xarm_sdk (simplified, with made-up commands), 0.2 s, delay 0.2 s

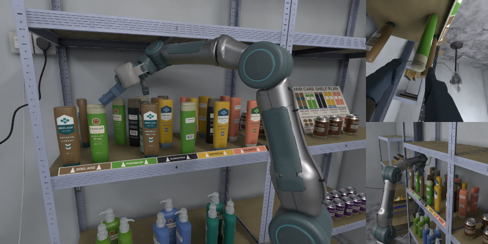R 455 466 1248, 4 77 -63, -100 5 0, 53. Base. Camera -295 408 1333, 93 -28 -22, -29 -96 1
arm.set_servo_cartesian([455.0, 465.9, 1248.0, -179.7, 50.8, -92.4])
arm.set_gripper_position(499)
base.move(0.0, 0.0, 0.0)

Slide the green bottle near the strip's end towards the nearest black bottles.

arm.set_servo_cartesian([458.5, 492.8, 1215.8, -179.8, 43.7, -92.4])
base.move(0.0, -0.2, 0.0)
